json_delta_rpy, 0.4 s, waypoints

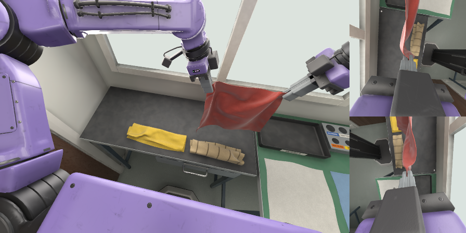R 457 -254 1155, -3 35 -93, 100 8 0, 2. L 457 -24 1132, -3 -40 -91, -100 6 0, 2. Base. Head 12 58. Camera 117 14 1478, 52 11 -85, 21 -98 0

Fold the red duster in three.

{"right": {"position": {"x": 2.2, "y": -6.7, "z": -8.4}, "rotation": {"roll": -1.1, "pitch": -0.3, "yaw": -5.5}, "grip": 0.00}, "left": {"position": {"x": 4.8, "y": 3.9, "z": 14.5}, "rotation": {"roll": 4.0, "pitch": -0.5, "yaw": 2.4}, "grip": 0.00}}
